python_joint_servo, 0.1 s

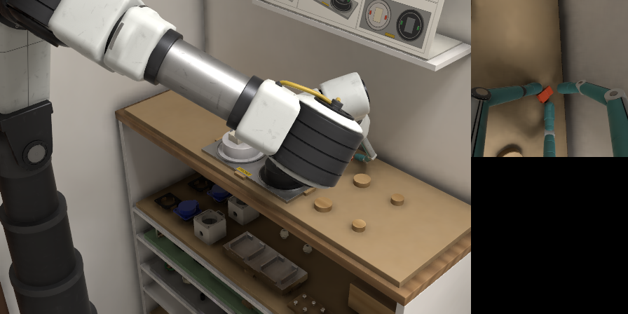R joints 45 61 -78 105 43 -33 87, 630 -249 893, 54 33 -78, 79 -53 32, 24, tips 0 -19 200, 16 10 199, -16 9 199. Torso joints 497. Base. Camera -375 -1000 1688, 56 63 -55, 74 -67 -2
arm.servo_j([0.788, 1.061, -1.355, 1.834, 0.751, -0.581, 1.515])
arm.gripper.move(0.024)
arm.move_thumb(0.000, -0.019, 0.200)
arm.move_index(0.016, 0.010, 0.199)
arm.move_middle(-0.016, 0.009, 0.199)
torso.move(0.497)
base.move(0.000, 0.000, 0.000)

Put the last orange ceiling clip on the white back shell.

arm.servo_j([0.801, 1.058, -1.379, 1.822, 0.745, -0.567, 1.525])
arm.move_index(0.015, 0.010, 0.199)
